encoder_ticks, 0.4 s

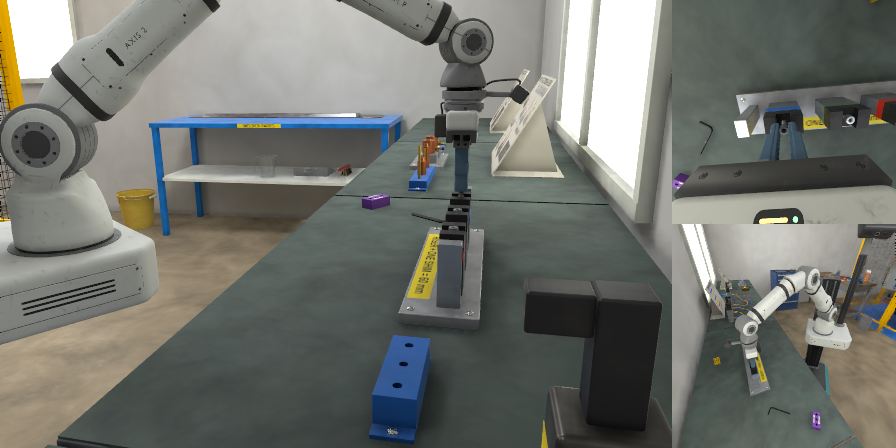R joints 35 43 75 -1 62 21, 588 -369 123, -1 -1 -100, -83 -56 1, 12. Torso joints 499. Base. Camera -192 -951 323, 63 73 -27, 75 -66 -2
2443,2536,2903,2037,2753,2293,12,499,0,0,2048

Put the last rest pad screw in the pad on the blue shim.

2443,2543,2907,2037,2744,2293,27,499,0,0,2048
